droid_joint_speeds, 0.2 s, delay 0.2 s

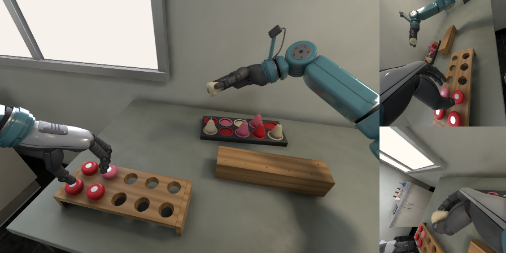R joints 81 52 -50 75 120 -67 59, 612 -216 222, -20 97 -15, 84 9 -54, 32, tips 15 21 124, 22 67 125, 4 69 125. L joints 78 41 -48 111 89 -83 -11, 483 119 131, 0 0 -100, -28 96 0, 45, tips 16 -16 125, 24 -76 125, 7 -77 125. Torso joints 216. Base. Head -16 38. Camera 190 -24 442, 76 -22 -61, -28 -96 0

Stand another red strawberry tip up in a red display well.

[0.24, -0.09, -0.10, -0.24, -0.35, -0.25, -0.45, 0.83, 0.000, 0.000, 0.000, 0.000, 0.000, 0.000, 0.000, 0.000, 0.000, 0.00, 0.00, 0.00, 0.00, 0.00, 0.00, 0.00, 0.53, 0.000, 0.000, 0.000, 0.000, 0.000, 0.000, 0.000, 0.000, 0.000, 0.000, 0.000, 0.000, 0.00, 0.00, 0.00]
